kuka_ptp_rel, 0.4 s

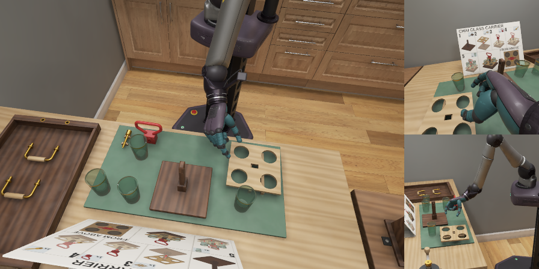R joints -36 47 -15 118 -20 -48 71, 522 277 123, 13 69 -71, 99 -7 11, 40, tips 15 9 124, 15 84 125, 6 44 74, -10 40 66, -21 39 60. Torso joints 726. Camera 955 375 734, -55 -26 -79, -48 88 5

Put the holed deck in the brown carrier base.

PTP_REL {A1 5.66, A2 1.43, A3 3.73, A4 -7.50, A5 -24.11, A6 5.85, A7 7.96}
GRIP(39.8)
